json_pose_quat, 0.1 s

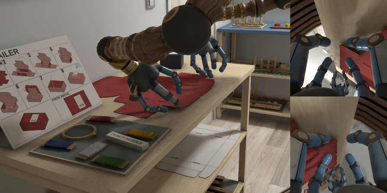R 450 -194 58, -49 50 -71, -39 60 70, 60, tips 0 -40 179, 39 0 179, 0 39 179, -39 0 179. L 455 201 53, -50 -50 -71, 40 59 -70, 59, tips 0 40 179, 39 0 179, 0 -39 179, -39 0 179. Base. Camera -83 1254 485, 49 -81 -33, -86 -51 -5
{"right": {"position": [0.450, -0.194, 0.058], "rotation": [0.170, 0.286, -0.879, -0.342], "gripper": 0.060, "thumb": [0.000, -0.040, 0.179], "index": [0.039, 0.000, 0.179], "middle": [0.000, 0.039, 0.179], "ring": [-0.039, 0.000, 0.179]}, "left": {"position": [0.455, 0.201, 0.053], "rotation": [0.171, -0.298, -0.874, 0.344], "gripper": 0.059, "thumb": [0.000, 0.040, 0.179], "index": [0.039, 0.000, 0.179], "middle": [0.000, -0.039, 0.179], "ring": [-0.039, 0.000, 0.179]}, "base": [0.000, 0.000, 0.000]}

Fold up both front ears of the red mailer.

{"right": {"position": [0.449, -0.192, 0.057], "rotation": [0.166, 0.285, -0.879, -0.344], "index": [0.040, 0.000, 0.179], "middle": [0.000, 0.040, 0.179], "ring": [-0.040, 0.000, 0.179]}, "left": {"position": [0.457, 0.203, 0.054], "rotation": [0.172, -0.300, -0.874, 0.343], "thumb": [0.000, 0.039, 0.179], "index": [0.040, 0.000, 0.179], "middle": [0.000, -0.040, 0.179], "ring": [-0.040, 0.000, 0.179]}}
